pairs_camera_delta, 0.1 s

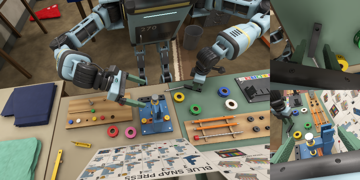R 26 10 537, 92 28 29, -3 77 -64, 100. L 334 -30 792, 10 53 84, -40 80 -45, 40. Base. Camera 734, -9 -53 -84

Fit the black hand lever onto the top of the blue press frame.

R: position x=-23 y=+4 z=-22 rotation rx=+7.2 ry=+5.5 rz=+0.5 | L: position x=+0 y=+0 z=+0 | base forward=+0 left=+0 turn_left=+0.0
